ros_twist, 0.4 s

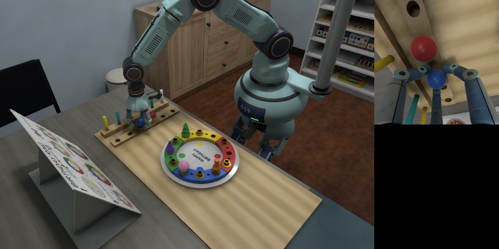R 471 -244 42, 0 0 -100, 75 66 0, 28, tips 0 -22 146, 20 11 147, -19 11 147. Base. Camera 934 518 744, -54 -56 -63, -72 69 0

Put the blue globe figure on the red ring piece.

twist: {linear: {x: 0.000, y: 0.000, z: 0.012}, angular: {x: 0.00, y: 0.00, z: 0.00}}
gripper: {position: 0.007}
thumb: {thumb_x: 0.000, thumb_y: 0.012, thumb_z: -0.006}
index: {index_x: -0.014, index_y: -0.006, index_z: -0.008}
middle: {middle_x: 0.015, middle_y: -0.007, middle_z: -0.008}
cmd_vel: {linear: {x: 0.000, y: 0.000}, angular: {z: 0.000}}
